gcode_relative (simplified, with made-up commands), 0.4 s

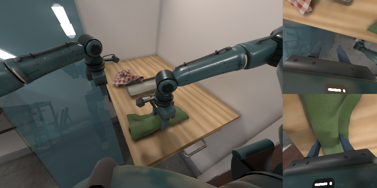R 362 -177 837, 0 -1 -100, 99 15 0, 61. L 554 41 915, 13 2 -99, -98 -14 -13, 49. Base. Head -16 42. Camera 110 -23 1250, 72 -20 -67, -27 -96 0

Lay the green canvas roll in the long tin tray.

T1 G91 G1 X-0.1 Y0.2 Z0.3 A0.0 B0.0 C0.0 S53.7
